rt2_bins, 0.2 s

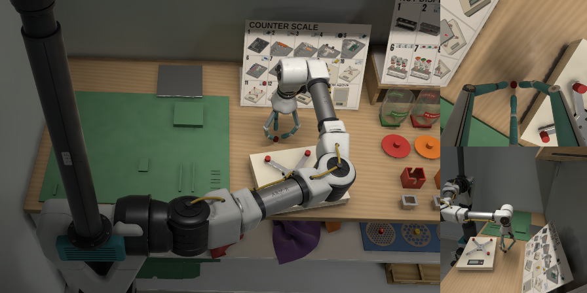R 569 -490 819, 0 0 -100, -99 -11 0, 30, tips 0 -21 200, 18 10 200, -19 11 200. Base. Camera -463 -222 2161, 59 -5 -81, -2 -100 5

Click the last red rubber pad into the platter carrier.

0 128 128 117 128 128 128 212 128 128 128 128 128 128 128 128 128 128 128 128
